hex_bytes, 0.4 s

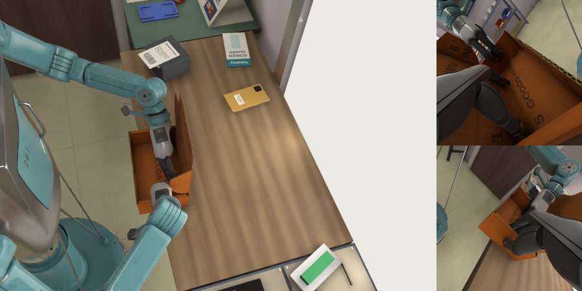R -78 1041 452, 8 100 4, -22 -2 98, 15, tips 20 54 119, 25 84 128, 4 83 125. L -83 1069 613, 15 99 1, -25 3 97, 96, tips 11 11 123, 20 -99 126, 4 -100 125. Base. Camera 1883, 5 84 53, 100 -6 0

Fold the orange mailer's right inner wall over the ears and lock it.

7F87FC782800800800FE6800800800800800800800800800800800800800800800085800800800800800800800800800800800800
